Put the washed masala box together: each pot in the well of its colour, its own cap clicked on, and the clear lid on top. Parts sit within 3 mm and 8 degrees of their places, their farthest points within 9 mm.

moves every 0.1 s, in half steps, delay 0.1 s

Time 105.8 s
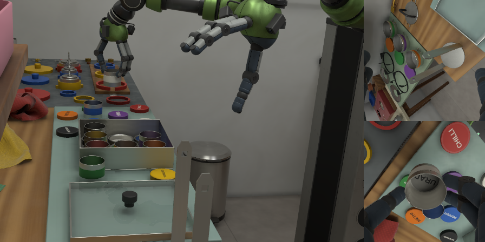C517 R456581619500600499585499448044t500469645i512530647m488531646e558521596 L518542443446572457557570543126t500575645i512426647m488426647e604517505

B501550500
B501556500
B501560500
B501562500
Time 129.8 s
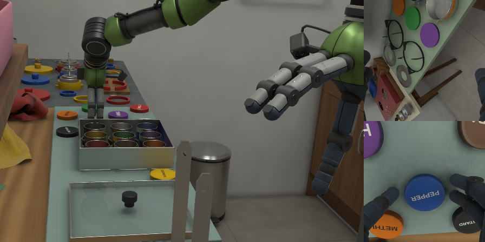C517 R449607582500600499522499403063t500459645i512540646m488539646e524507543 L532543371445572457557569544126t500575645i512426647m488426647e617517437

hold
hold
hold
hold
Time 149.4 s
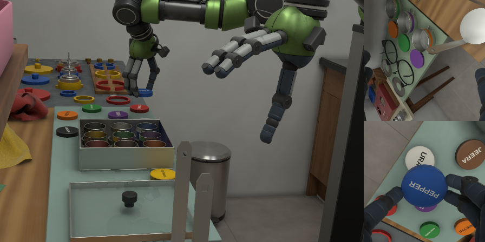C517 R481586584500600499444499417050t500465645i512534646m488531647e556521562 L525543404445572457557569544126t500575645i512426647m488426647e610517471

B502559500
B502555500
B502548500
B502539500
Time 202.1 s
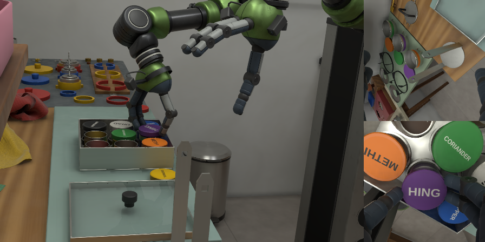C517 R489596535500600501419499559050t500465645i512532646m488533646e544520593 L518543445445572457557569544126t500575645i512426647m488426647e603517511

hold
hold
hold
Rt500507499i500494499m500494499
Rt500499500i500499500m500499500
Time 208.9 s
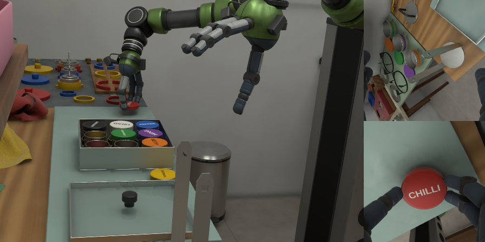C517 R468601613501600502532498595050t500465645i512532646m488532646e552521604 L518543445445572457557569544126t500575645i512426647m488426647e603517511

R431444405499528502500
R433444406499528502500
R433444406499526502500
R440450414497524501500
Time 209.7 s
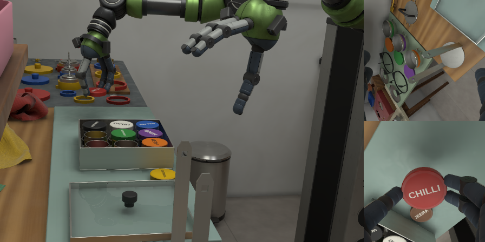C517 R448586586502600501555498583050t500465645i512532646m488532646e543520602 L518543445445572457557569544126t500575645i512426647m488426647e603517511

hold
hold
R502500501
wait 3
R504500502
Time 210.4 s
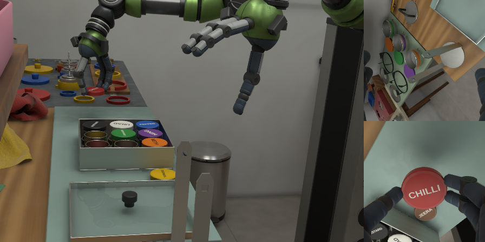C517 R448586586502600501556498583050t500465645i512532646m488532646e543520602 L518543445445572457557569544126t500575645i512426647m488426647e603517511

hold
hold
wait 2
B500506500
B501515500
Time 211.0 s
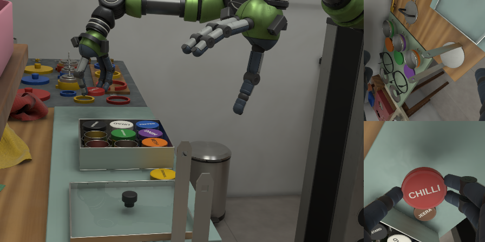C517 R448586586502600501556498583050t500465645i512532646m488532646e543520601 L518543445445572457557570544126t500575645i512426647m488426647e603517510

B501527500
B501537500
B502546500
B502553500
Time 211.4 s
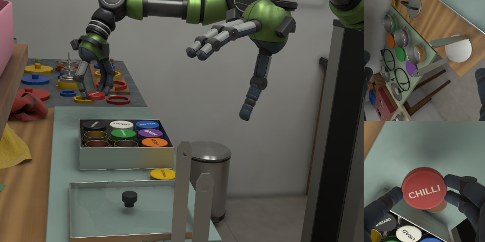C517 R450586571502600501556499583050t500465645i512532646m488532646e545520586 L520543430445572457557570544126t500575645i512426647m488426647e605517496

B502559500
B502561500
B503562499
B503561499
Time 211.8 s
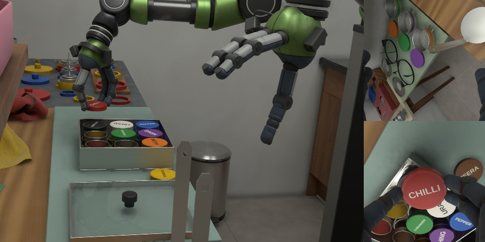C517 R455586545501600501556498583050t500465645i512532646m488532646e550520561 L525543404445572457557569544126t500575645i512426647m488426647e610517470

B503558500
B502553501
B502547500
B501539500
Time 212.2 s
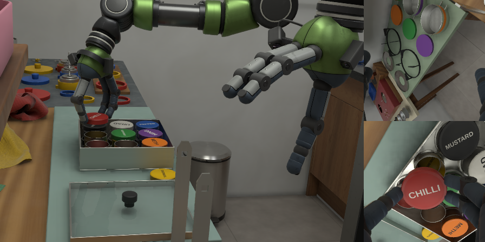C517 R458586524502600501556498583050t500465645i512532646m488532646e553520542 L528543382445572457557569544126t500575645i512426647m488426647e613517452

B501529500
B501518500
hold
hold
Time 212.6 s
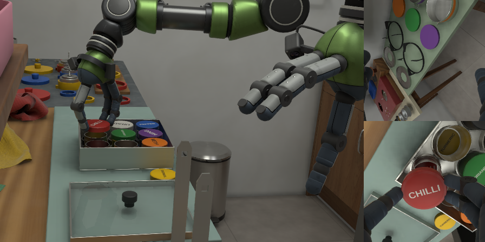C517 R461586512501600501556498583050t500465645i512532646m488532646e555520529 L530543371445572457557569544126t500575645i512426647m488426647e616517438

hold
hold
hold
hold
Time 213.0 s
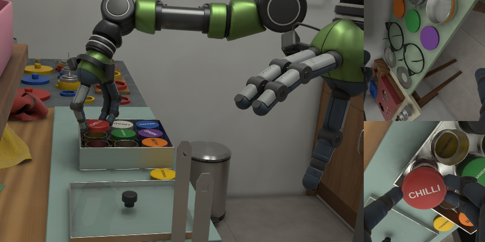C517 R460586514502600501556499583050t500465645i512532646m488532646e555520529 L530543373445572457557570544126t500575645i512426647m488426647e616517438

R505504491
R506512489501500503500
R508518490
R507518492
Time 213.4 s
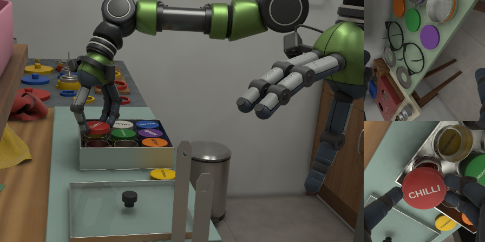C517 R461588512501600501556498583050t500465645i512532646m488532646e556520529 L530543372445572457557569544126t500575645i512426647m488426647e616517438

R506512494
hold
hold
hold
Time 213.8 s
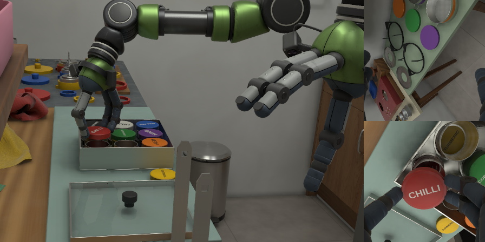C517 R461589511500600501556499583050t500465645i512532646m488532646e556520529 L530543372445572457557569544126t500575645i512426647m488426647e616517438

hold
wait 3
R502496501
hold
hold
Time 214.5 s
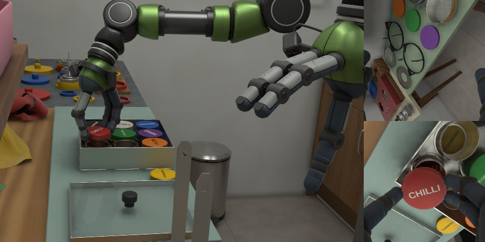C517 R461589511500600501556499583050t500465645i512532646m488532646e556520529 L530543372445572457557569544126t500575645i512426647m488426647e616517438

hold
R501516510501498498500
R501532519
R499542518
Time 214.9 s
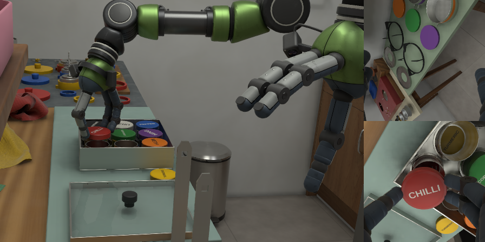C517 R461591513501600502555498583050t500465645i512532646m488532646e555520529 L530543372445572457557569544126t500575645i512426647m488426647e616517438

R500538512
R503526504
hold
hold
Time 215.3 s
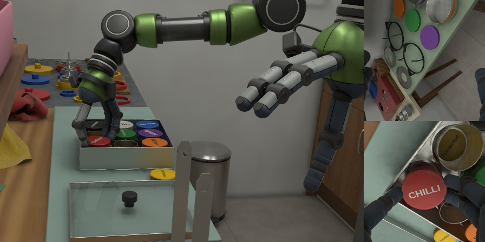C517 R461596514501600502555498583050t500465645i512532646m488532646e554520529 L530543372445572457557569544126t500575645i512426647m488426647e616517438

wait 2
Rt500507499i500494499m500494499
Rt500500501i500499500m500499500
Rt500499500i500502500m500502500
R502498501t500498500i500503500m500503500
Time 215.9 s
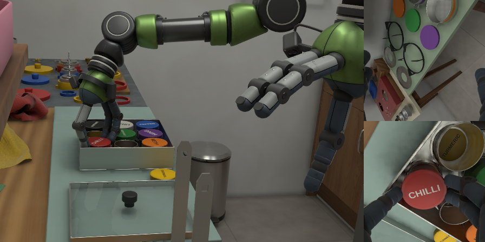C517 R461596514501600502555498583052t500463645i512533646m488533646e554520529 L530543372445572457557569544126t500575645i512426647m488426647e616517438

hold
hold
hold
Rt500498500
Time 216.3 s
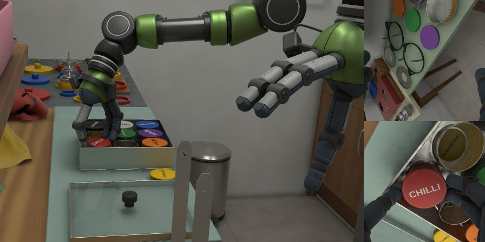C517 R461596514501600502555498583055t500463645i512535646m488535646e554520529 L530543372445572457557569544126t500575645i512426647m488426647e616517438

R502494501
R502488501t500498499
R502474501
R502460501
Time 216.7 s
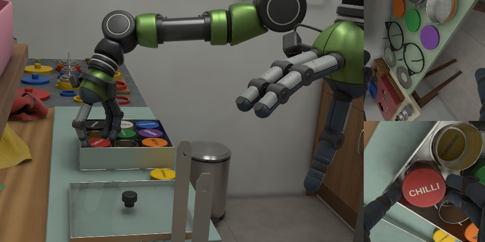C517 R461595514501600502555498583057t500461644i512535646m488535646e555520529 L530543372445572457557569544126t500575645i512426647m488426647e616517438

R514460496498502499500t500501500i500502500m500501500
R531472490498506499500t500501501
R557490479498514499500
R583500470499520502500m500501500
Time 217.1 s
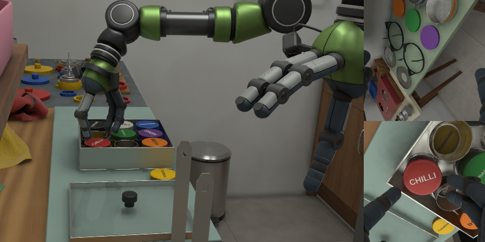C517 R465590513502600501558498582057t500462645i512537646m488536646e560521529 L530543372445572457557569544126t500575645i512426647m488426647e616517438

R603504463499526502500
R613504460499530502500
R614504458499530502500
R614506458500530500500
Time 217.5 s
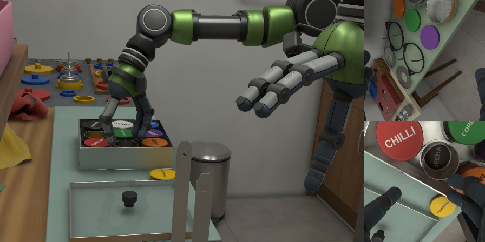C517 R479591507501600501568499573058t500462645i512537646m488536646e573521529 L530543372445572457557569544126t500575645i512426647m488426647e616517438

R603504463500526500500
R585504469498522499500
R559502480497514501500
R534502489
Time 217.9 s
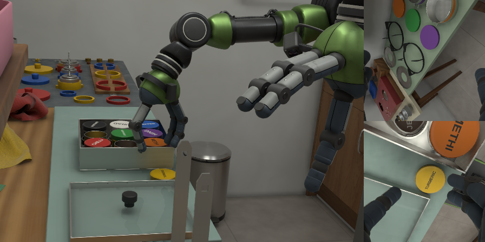C517 R496592500501600500578499562058t500462645i512537646m488536646e591519535 L530543372445572457557569544126t500575645i512426647m488426647e616517438

hold
hold
hold
hold
hold
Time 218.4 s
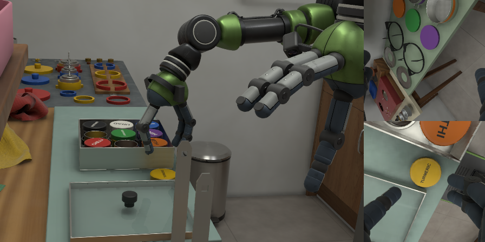C517 R498592500501600500579500561058t500462645i512537646m488536646e592518536 L530543372445572457557569544126t500575645i512426647m488426647e616517438

R504520502503500499500t500497500i500503500m500504500
R504542502
R504566502m500503500
R502574501
R500568500
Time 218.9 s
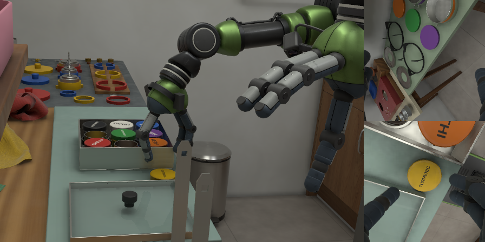C517 R499599500501600501579498561063t500459645i512539646m488540646e590519536 L530543372445572457557569544126t500575645i512426647m488426647e616517438

R500552500500502500500
R502532501
hold
hold
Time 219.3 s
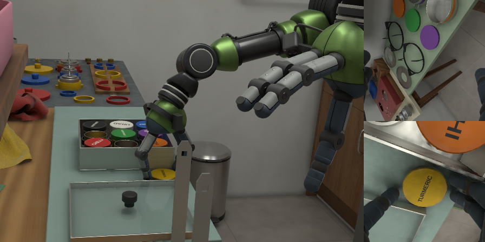C517 R498607500501600501580498561063t500459645i512539646m488540646e588519535 L530543372445572457557569544126t500575645i512426647m488426647e616517438

hold
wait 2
Rt500504500i500496500m500496500
Rt500505500i500495500m500495500
Rm500495500
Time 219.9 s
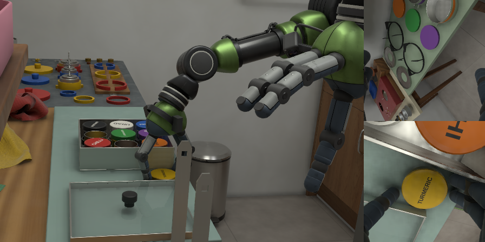C517 R498607500501600501580499560061t500460645i512538646m488538646e588519535 L530543372445572457557569544126t500575645i512426647m488426647e616517438

Rt500505500i500495500m500495500
Rt500505500i500495500m500495500
Rt500501500i500495500m500495500
Rt500502500i500499500m500499500
Rt500508499i500495499m500495499
Rt500514497i500491498m500492498
Rt500515497i500489498m500490498
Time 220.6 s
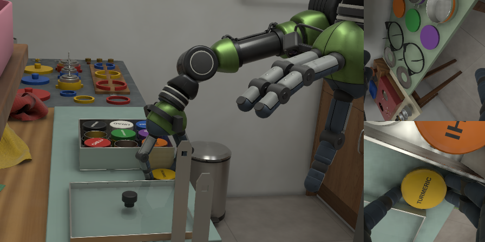C517 R499607500501600501580499560051t500464645i512533646m488533646e588519535 L530543372445572457557569544126t500575645i512426647m488426647e616517438

R500496500t500515497i500488498m500489498
R500476500
R500448500500498500500
R502414501500494500500
R497392505500488500500
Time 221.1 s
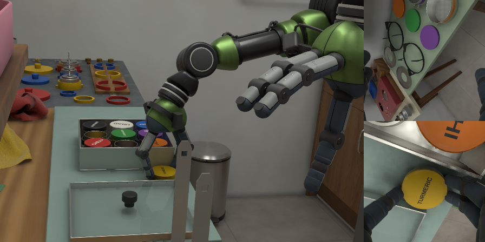C517 R498604500501600501579498561050t500466645i512533646m488533646e589519535 L530543372445572457557569544126t500575645i512426647m488426647e616517438

R471404523500484500500
R436432545500478500500
R408466563500476500500
R392488575500474500500
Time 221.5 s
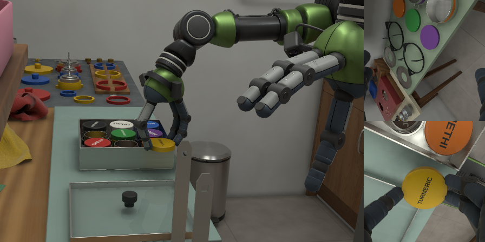C517 R493589504501600501573499568050t500466645i512533646m488533646e587520532 L530543372445572457557570544126t500575645i512426647m488426647e616517438

R385500580500474500500
R384506582500474500500
R386506583502474501500
R392506580502476501500
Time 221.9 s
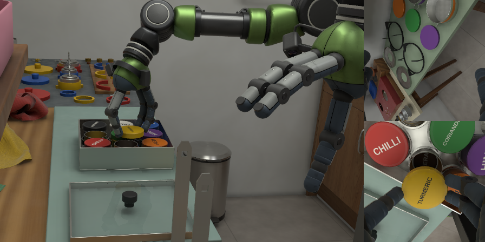C517 R474589517501600501562499578050t500466645i512533646m488533646e568521529 L530543372445572457557569544126t500575645i512426647m488426647e616517438

R407504570502480501500
R427502554500484500500
R454500534
hold
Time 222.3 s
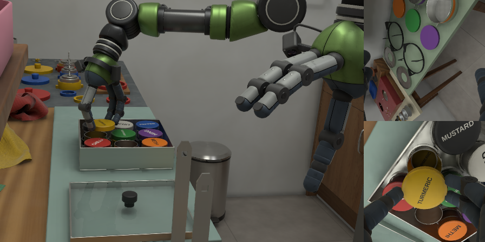C517 R459590528501600501553498585050t500466645i512533646m488533646e552519532 L530543372445572457557569544126t500575645i512426647m488426647e616517438

hold
R502498501501500503500
R503498499
hold
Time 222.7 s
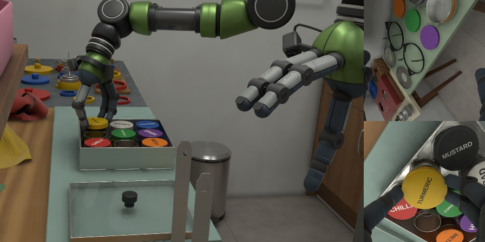C517 R458590529501600501552499585050t500466645i512533646m488533646e551519532 L530543372445572457557569544126t500575645i512426647m488426647e616517438

hold
hold
R503516499
R504532500501500498500
R504538500
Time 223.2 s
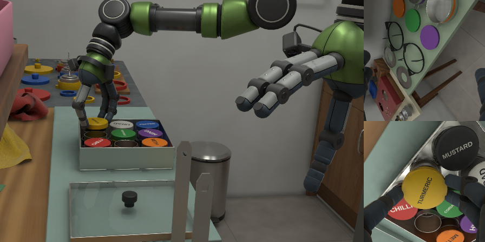C517 R458590529500600501552499585050t500466645i512533646m488533646e551519532 L530543372445572457557569544126t500575645i512426647m488426647e616517438

R502532501
R502522501
hold
hold
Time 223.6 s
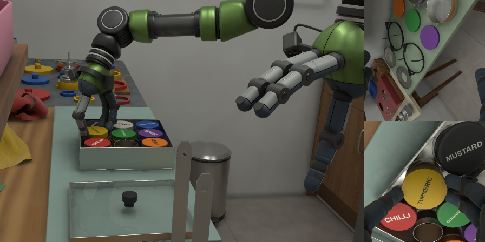C517 R458596529501600502552498585050t500466645i512533646m488533646e549519532 L530543372445572457557569544126t500575645i512426647m488426647e616517438

hold
hold
hold
Rt500507499i500494499m500494499
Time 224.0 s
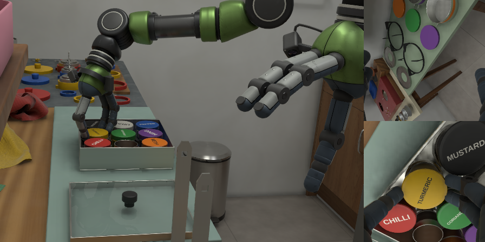C517 R458597529501600502552498585050t500466645i512533646m488533646e549519532 L530543372445572457557569544126t500575645i512426647m488426647e616517438

R504498502t500501500i500499500m500499500
Rt500499500i500502500m500502500
Rt500498500i500503500m500503500
R502490501
R502482501t500499500
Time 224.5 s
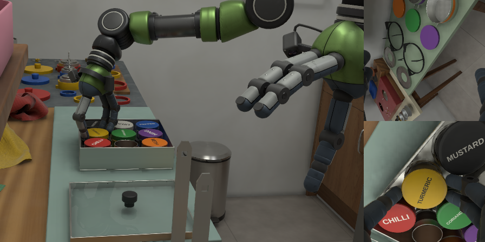C517 R458597529501600502552498585054t500463645i512535646m488535646e550519532 L530543372445572457557569544126t500575645i512426647m488426647e616517438

R502466501
R503458504498502499500
R507464520498506499500i500501500m500501500
R514480542500510500500
